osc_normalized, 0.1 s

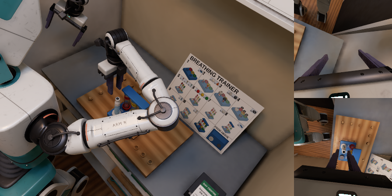R 377 -184 243, 0 0 -100, 98 -21 0, 34. L 455 194 272, -12 44 -89, -30 84 45, 128. Base. Camera -121 -554 993, 57 25 -78, 55 -82 14

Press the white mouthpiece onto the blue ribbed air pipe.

[-0.029, 0.107, -0.003, 0.000, 0.000, 0.000, 0.23, 0.000, 0.000, 0.000, 0.000, 0.000, 0.000, -1.00, 0.000, 0.000, 0.000]
